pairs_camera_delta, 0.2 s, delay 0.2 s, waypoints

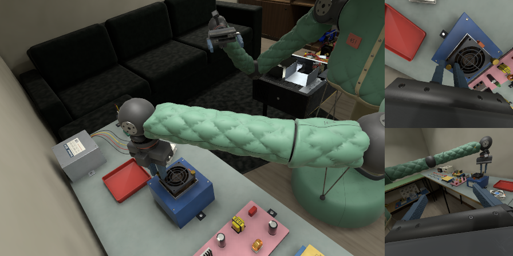R 136 -325 955, 9 70 -71, -99 15 2, 110. L -98 130 696, 14 75 65, 89 19 -42, 22. Camera 670, -15 -75 -65

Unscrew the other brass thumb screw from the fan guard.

R: position x=+0 y=+0 z=+0 rotation rx=+0.0 ry=+0.0 rz=+0.1 | L: position x=+0 y=-1 z=-1 rotation rx=+6.9 ry=+35.1 rz=+30.4
